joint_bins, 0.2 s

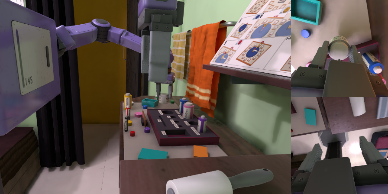R joints 151 46 54 119 -18 -102 89, 390 -167 297, 0 0 -100, 0 -100 0, 94. L joints 122 54 40 85 78 80 -120, 569 425 103, 10 15 -98, 86 -50 1, 52. Torso joints 681. Base. Camera 331 -499 333, 14 96 -25, 99 -14 4

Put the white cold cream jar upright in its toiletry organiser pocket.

128 128 128 128 128 128 128 255 126 117 133 138 128 128 149 125 128 128 128 128
